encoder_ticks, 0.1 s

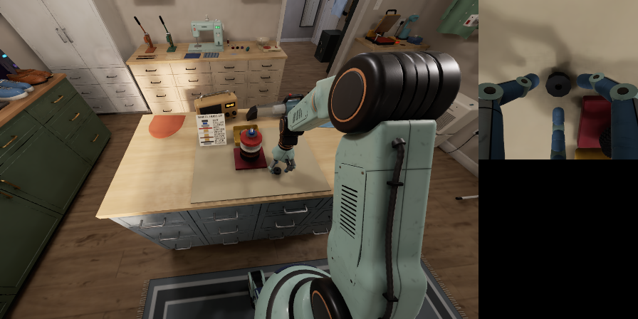R joints 4 29 107 0 38 -63, 471 -33 50, 0 0 -100, 51 86 0, 56, tips 0 -37 146, 31 18 146, -31 18 146. Torso joints 300. Base. Head -6 51. Camera 46 202 667, 62 -7 -78, -11 -99 0
2093,2382,3260,2054,2483,1327,56,0,-37,146,31,18,146,-31,18,146,300,0,0,2048,1977,2629

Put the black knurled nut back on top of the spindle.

2092,2406,3264,2054,2454,1328,57,0,-37,146,31,18,146,-32,19,146,300,0,0,2048,1977,2629
